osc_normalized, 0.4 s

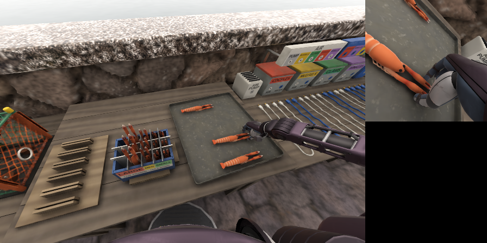R 461 -335 6, 0 0 -100, 98 19 0, 17, tips 13 19 104, 13 60 105, 5 38 54, -9 36 48, -18 35 44. Base. Head -1 50. Camera 127 -5 522, 64 -1 -77, -3 -100 0

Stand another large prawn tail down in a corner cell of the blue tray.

[-0.003, 0.025, 0.163, 0.000, 0.000, 0.000, 0.95, 0.000, 0.000, 0.000, 0.000, 0.000, 0.000, 0.000, 0.000, 0.000, 0.000, 0.000, 0.000, 0.000, 0.000, 0.000, 0.000, 0.000, 0.000, 0.000, 0.000]
